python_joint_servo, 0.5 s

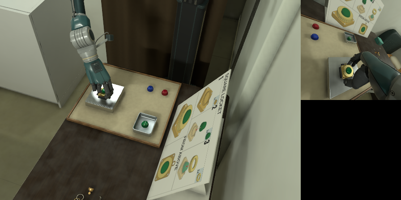R joints 54 45 -84 81 89 -35 -35, 545 -129 60, 0 -2 -100, 49 87 -2, 50, tips 15 14 125, 24 79 126, 6 79 126, -10 40 66, -21 39 59. Torso joints 773. Base. Camera 1157 337 901, -59 -25 -77, -44 90 4
arm.servo_j([0.949, 0.790, -1.463, 1.419, 1.546, -0.615, -0.619])
arm.gripper.move(0.050)
arm.move_thumb(0.015, 0.014, 0.125)
arm.move_index(0.024, 0.079, 0.126)
arm.move_middle(0.006, 0.079, 0.126)
arm.move_ring(-0.010, 0.040, 0.066)
arm.move_little(-0.021, 0.039, 0.059)
torso.move(0.773)
base.move(0.000, 0.000, 0.000)

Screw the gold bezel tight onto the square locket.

arm.servo_j([0.998, 0.538, -1.358, 0.967, 1.876, -1.250, -1.722])
arm.move_thumb(0.015, 0.015, 0.125)
